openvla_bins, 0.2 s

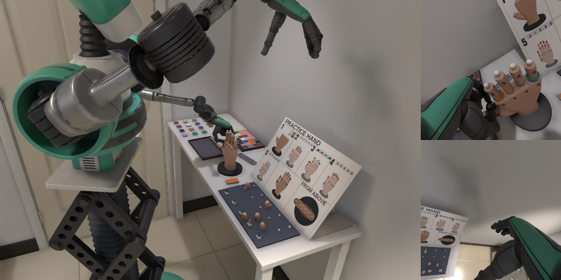R 194 -220 762, -1 88 47, 100 4 -4, 96, tips 15 -12 123, 21 106 124, 4 106 125, -13 107 122, -28 104 102. L 63 11 1434, 4 93 38, -91 19 -38, 8, tips 18 -31 106, 18 -64 108, 6 -45 63, -10 -43 56, -22 -42 51. Base. Camera 792, 1 -88 -47

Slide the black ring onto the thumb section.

128 128 128 128 128 128 255 128 128 128 128 128 128 128 128 128 128 128 128 128 128 128 128 132 129 100 133 117 0 128 128 128 128 128 128 128 128 128 128 128 128 128 128 128 128 128 128
